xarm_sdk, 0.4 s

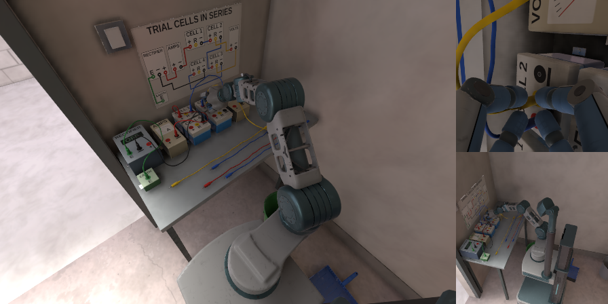R 734 -263 110, 77 1 -63, -50 62 -60, 19, tips 0 -20 157, 18 0 158, 0 18 157, -20 0 158. Base. Head -34 50. Camera 4 120 696, 53 -36 -77, -56 -83 0
arm.set_servo_cartesian([733.6, -262.5, 110.5, -136.3, 28.8, -116.2])
arm.set_gripper_position(99)
arm.move_thumb(0.0, -19.8, 157.2)
arm.move_index(18.1, 0.0, 157.5)
arm.move_middle(0.0, 18.0, 157.0)
arm.move_ring(-19.7, 0.0, 157.6)
base.move(0.0, 0.0, 0.0)
head.move(-33.9, 50.0)

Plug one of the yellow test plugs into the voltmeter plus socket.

arm.set_servo_cartesian([713.7, -264.2, 124.7, -139.2, 30.7, -120.6])
arm.set_gripper_position(127)
arm.move_thumb(0.0, -21.1, 157.4)
arm.move_index(21.1, 0.0, 157.5)
arm.move_middle(0.0, 21.2, 157.8)
arm.move_ring(-21.7, 0.0, 157.6)
